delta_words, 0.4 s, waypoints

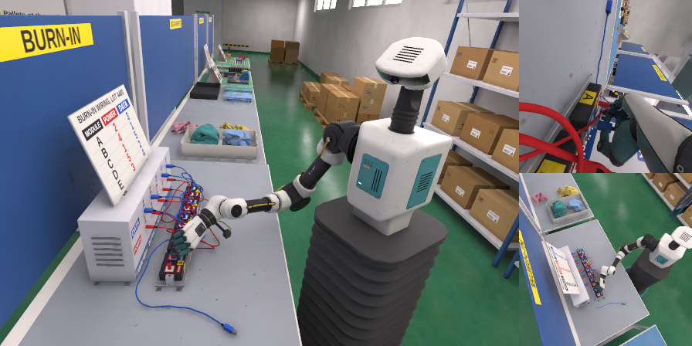R -240 705 803, -86 49 -15, 12 -10 -99, 4, tips 17 33 107, 19 58 110, 6 45 62, -10 43 55, -22 42 50. Base. Camera 1619, 3 44 90, 100 -8 0

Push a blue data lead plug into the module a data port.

R down 4 tipaway 0 close 4t502510495i502489493m500500500r500500500l500500500 B500500500
